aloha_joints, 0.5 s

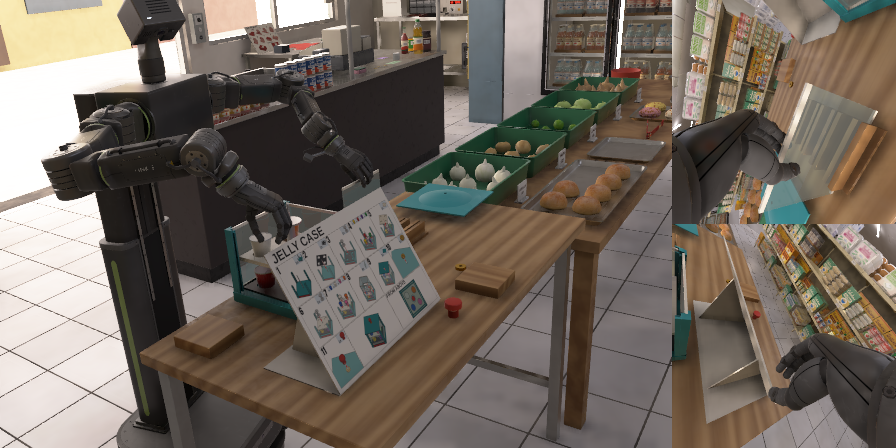R joints 84 70 -75 80 97 -63 -18, 575 -418 294, 0 0 -100, 90 43 0, 20, tips 12 23 104, 18 56 105, 4 56 106, -10 56 102, -24 57 92. L joints 76 72 -98 124 29 -56 39, 496 288 160, 22 37 -90, -89 46 -3, 20, tips 13 -23 105, 18 -56 106, 3 -56 105, -10 -56 102, -23 -57 92. Torso joints 775. Base. Camera 1144 -1417 763, -37 85 -37, 93 37 -8
[1.335, 1.251, -1.705, 2.171, 0.504, -0.978, 0.685, 0.25, 0.013, -0.023, 0.105, 0.018, -0.056, 0.106, 0.003, -0.056, 0.105, -0.010, -0.056, 0.102, -0.023, -0.057, 0.092, 1.473, 1.224, -1.318, 1.399, 1.692, -1.105, -0.308, 0.25, 0.012, 0.023, 0.104, 0.018, 0.056, 0.105, 0.004, 0.056, 0.106, -0.010, 0.056, 0.102, -0.024, 0.057, 0.092, 0.775, 0.000, 0.000, 0.000]

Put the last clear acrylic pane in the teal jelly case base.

[1.332, 1.251, -1.706, 2.169, 0.501, -0.975, 0.687, 0.09, 0.013, -0.030, 0.105, 0.018, -0.050, 0.106, 0.003, -0.051, 0.105, -0.010, -0.050, 0.102, -0.023, -0.052, 0.092, 1.472, 1.224, -1.318, 1.399, 1.692, -1.104, -0.308, 0.25, 0.012, 0.023, 0.104, 0.018, 0.056, 0.105, 0.004, 0.056, 0.106, -0.010, 0.055, 0.102, -0.024, 0.057, 0.092, 0.775, 0.000, 0.000, 0.000]
